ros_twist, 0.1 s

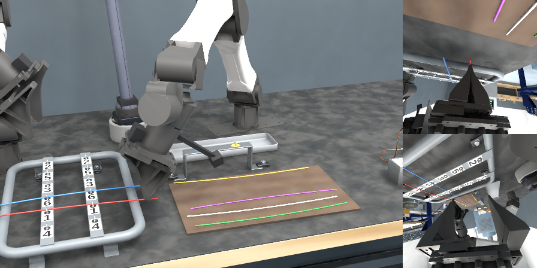R 198 -241 993, 16 61 -78, -94 34 7, 75. L 386 -62 893, -9 -54 -84, 99 -14 -2, 0. Camera 1214 -282 1377, -86 34 -39, 37 93 -2

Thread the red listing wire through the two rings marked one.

right_twist: {linear: {x: 0.000, y: 0.000, z: 0.000}, angular: {x: 0.00, y: 0.00, z: 0.00}}
right_gripper: {position: 0.075}
left_twist: {linear: {x: 0.010, y: -0.002, z: 0.005}, angular: {x: 0.02, y: -0.05, z: 0.01}}
left_gripper: {position: 0.013}
